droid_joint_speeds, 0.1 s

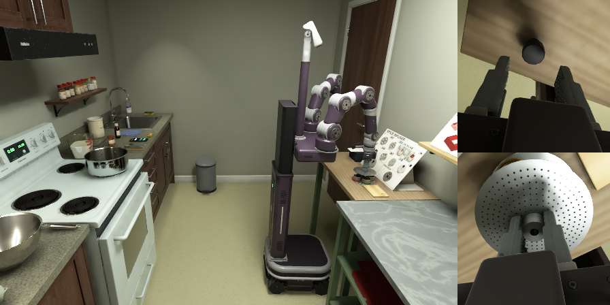R joints -22 18 45 99 0 17 46, 360 -67 79, 0 0 -100, -41 -91 0, 24. L joints 39 23 30 127 -33 0 10, 250 343 84, 0 0 -100, 27 -96 0, 54. Torso joints 790. Base. Camera -459 -1726 808, -2 94 -35, 100 2 0

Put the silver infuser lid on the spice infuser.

[0.00, 0.05, 0.01, -0.03, 0.00, -0.03, 0.00, 0.84, 0.00, 0.00, 0.00, 0.00, 0.00, 0.00, 0.00, 0.43, 0.000, 0.000, 0.000, 0.00]
